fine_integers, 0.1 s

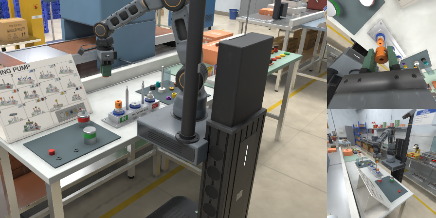R 415 153 234, 0 0 -100, 88 -47 0, 29. Base. Camera -704 1056 730, 59 -69 -43, -75 -66 4
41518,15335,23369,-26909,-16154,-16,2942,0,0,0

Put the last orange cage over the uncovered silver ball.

40438,8936,23283,-27004,-16048,35,2451,0,0,-2
